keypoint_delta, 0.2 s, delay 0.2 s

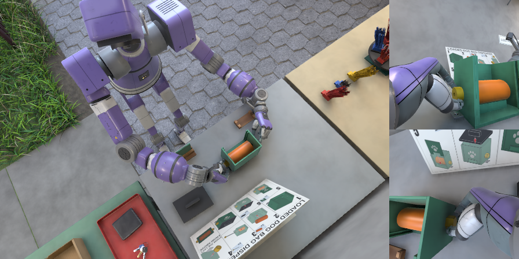R 51 1148 286, 32 56 77, 44 63 -64, 10, tips 15 30 124, 15 66 125, 6 45 63, -10 43 56. L 194 1148 392, -34 49 -80, -42 69 59, 17, tips 16 -24 124, 16 -66 125, 7 -45 62, -10 -43 56. Base. Camera 2037, -7 93 37, 100 7 0

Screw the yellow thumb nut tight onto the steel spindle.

R503500503504506493495494506t507538482i507465482m500500500r500500500 L501501499495506506503493496t499506500i500492500m500501506r500501505 B500500500
